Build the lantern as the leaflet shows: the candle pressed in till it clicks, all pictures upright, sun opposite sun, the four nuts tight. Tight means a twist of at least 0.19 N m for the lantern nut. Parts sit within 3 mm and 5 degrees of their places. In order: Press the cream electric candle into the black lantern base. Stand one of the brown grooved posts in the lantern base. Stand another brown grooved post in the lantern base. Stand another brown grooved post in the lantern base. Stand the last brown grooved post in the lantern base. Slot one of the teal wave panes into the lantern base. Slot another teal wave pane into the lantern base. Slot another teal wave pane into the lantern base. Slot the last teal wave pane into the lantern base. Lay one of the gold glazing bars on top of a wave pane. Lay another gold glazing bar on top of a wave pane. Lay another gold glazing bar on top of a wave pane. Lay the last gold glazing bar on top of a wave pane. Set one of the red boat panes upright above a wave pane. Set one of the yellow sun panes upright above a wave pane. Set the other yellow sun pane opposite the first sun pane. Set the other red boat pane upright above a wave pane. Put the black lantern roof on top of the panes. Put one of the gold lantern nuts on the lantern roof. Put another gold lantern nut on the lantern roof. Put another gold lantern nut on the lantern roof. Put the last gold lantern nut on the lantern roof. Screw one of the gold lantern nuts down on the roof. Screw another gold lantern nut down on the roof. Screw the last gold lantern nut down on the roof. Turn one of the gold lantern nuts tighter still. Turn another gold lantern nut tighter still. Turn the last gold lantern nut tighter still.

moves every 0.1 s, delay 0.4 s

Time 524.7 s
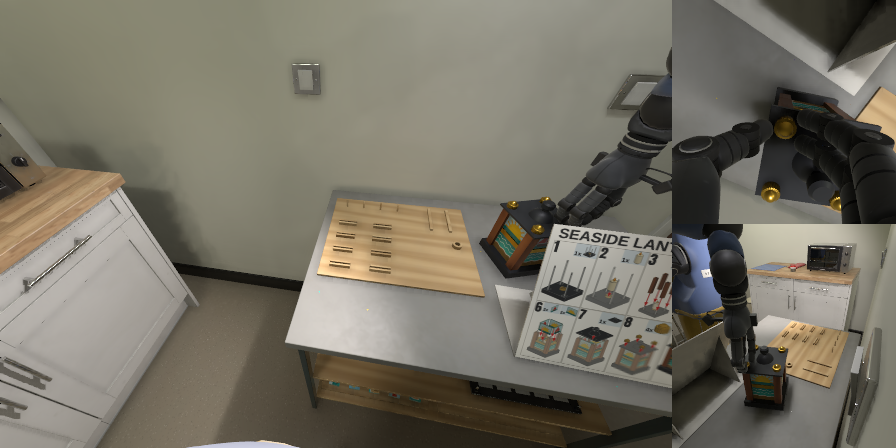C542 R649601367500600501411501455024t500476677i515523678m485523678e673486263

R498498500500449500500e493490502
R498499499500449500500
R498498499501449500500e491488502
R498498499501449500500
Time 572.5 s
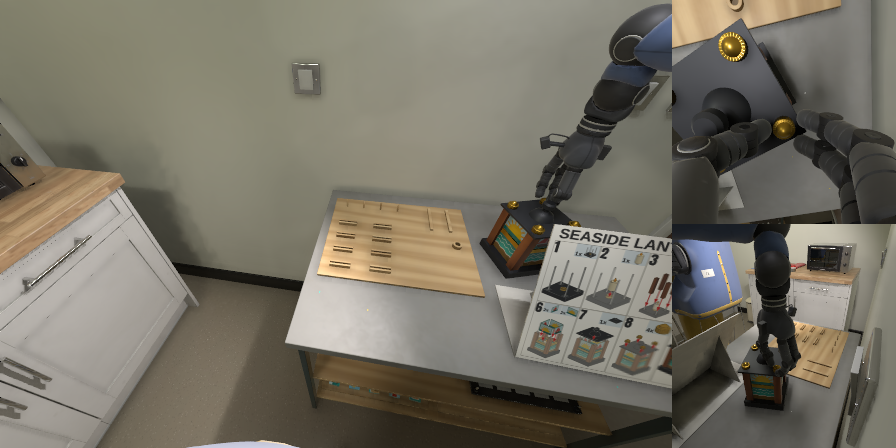C542 R646601391501600501543499590025t500475677i515523678m485522678e670505285

R499469499e485469498
R499478499e489480499
R499489500e494492501
R500496500
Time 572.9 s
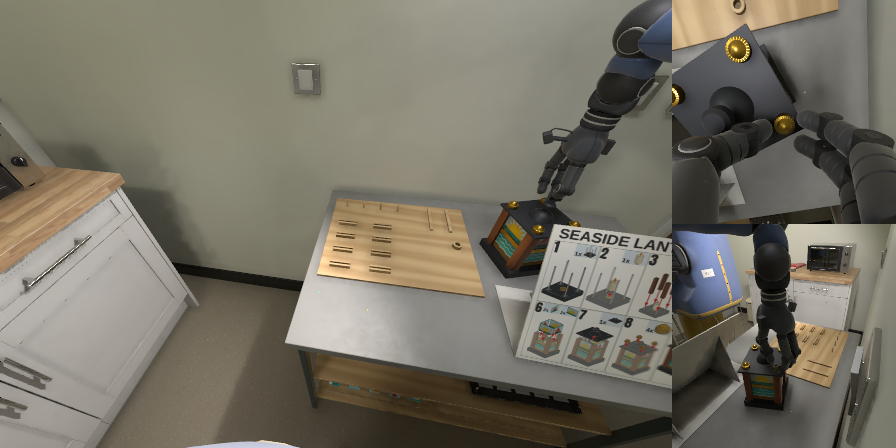C542 R645595390501600501543499590024t500476677i515523678m485522678e666494283

hold
hold
hold
hold
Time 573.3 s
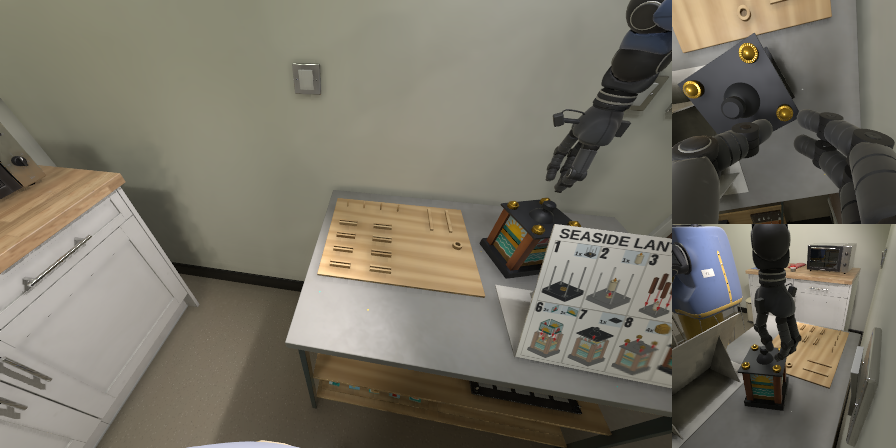C542 R646587391501600501543499590024t500476677i515523678m485522678e663488283

R498498499
R497498499
hold
hold
hold
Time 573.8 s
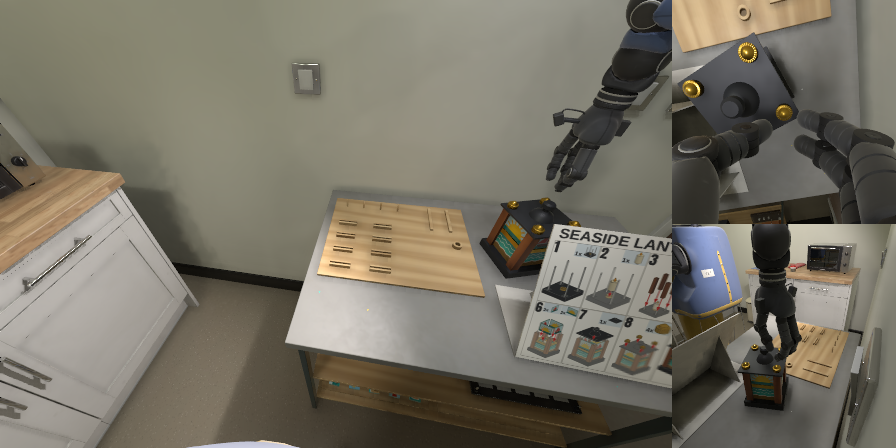C542 R646587391501600501543499590024t500476677i515523678m485522678e663488283

Rt500498501i500502501m500503501
Rt500483505i500517504m500518505
Rt500458506i500538505m500542506
Rt500444501i500554501m500549502
Rt500451494i500545496m500545495
